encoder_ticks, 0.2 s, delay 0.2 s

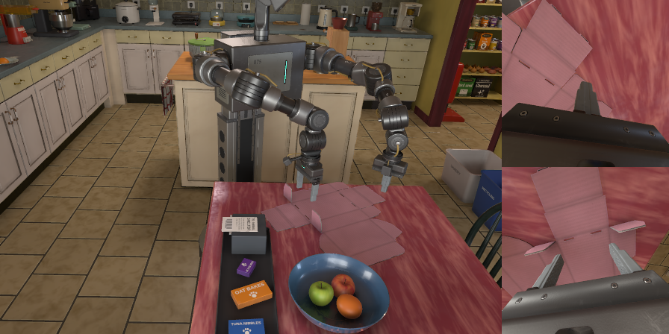R joints 95 6 -117 84 -64 8 84, 543 -76 91, -1 0 -100, -100 9 1, 86. L joints 90 10 -116 49 -70 17 68, 658 204 88, -1 0 -100, 90 43 -1, 0. Torso joints 716. Base. Camera 1457 -844 832, -76 44 -48, 49 87 3
3130,2113,719,3000,1315,2141,3003,86,3074,2157,726,2607,1252,2244,2820,0,716,0,0,2048

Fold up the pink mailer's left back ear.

3131,2110,711,2979,1320,2151,2962,86,3062,2150,714,2566,1261,2253,2811,0,716,0,0,2048
